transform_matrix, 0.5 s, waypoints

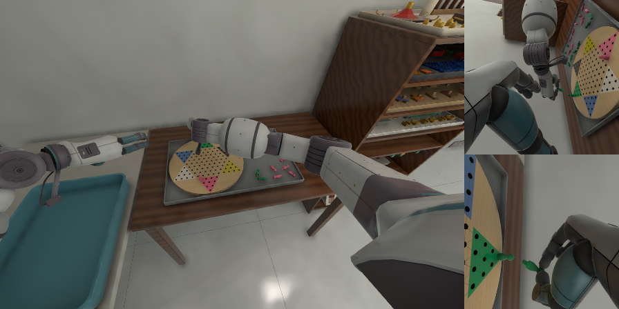R 909 -237 122, 45 -64 -62, 86 50 11, 0, tips 24 43 134, 28 69 136, 9 55 80. L 730 113 266, 72 -24 -66, 12 97 -22, 119, tips 21 14 152, 30 -130 154, 6 -130 154. Base. Camera 187 -35 685, 62 -30 -72, -44 -90 0
right matrix: -0.237 0.861 0.451 0.909 0.583 0.497 -0.643 -0.237 -0.777 0.111 -0.619 0.122; gripper: 0.000; thumb: 0.024 0.043 0.134; index: 0.028 0.069 0.136; middle: 0.009 0.055 0.080
left matrix: -0.687 0.120 0.717 0.730 -0.076 0.969 -0.235 0.113 -0.723 -0.216 -0.657 0.266; gripper: 0.119; thumb: 0.021 0.014 0.152; index: 0.030 -0.130 0.154; middle: 0.006 -0.130 0.154
base: 0.000 0.000 0.000

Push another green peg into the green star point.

right matrix: -0.351 0.697 0.626 0.920 0.283 0.716 -0.639 -0.205 -0.893 -0.048 -0.448 0.108; thumb: 0.026 0.054 0.128; index: 0.029 0.060 0.131
left matrix: -0.688 0.109 0.717 0.731 -0.086 0.969 -0.230 0.113 -0.720 -0.220 -0.658 0.266; thumb: 0.021 0.013 0.152
